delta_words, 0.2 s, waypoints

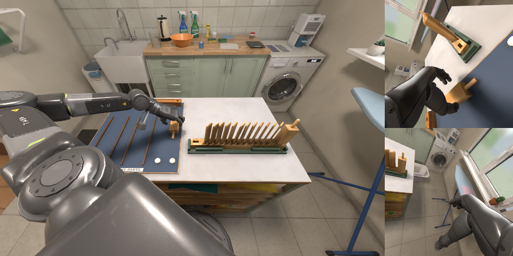R 541 219 -79, 0 100 0, 59 0 81, 96, tips 15 -12 123, 21 106 124, 4 106 125, -13 107 122, -28 104 102. L -106 489 462, 1 94 34, -100 0 2, 57, tips 15 -11 124, 24 -83 125, 6 -83 125, -10 -40 66, -21 -39 60. Base. Head 36 48. Camera 1413, -1 75 66, 100 1 0

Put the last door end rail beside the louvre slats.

R right 0t500500500 L left 1 down 3 near 5 tipaway 0 close 1t500500500i500500500m500500500r500500499l500500499 B500500500 E501500
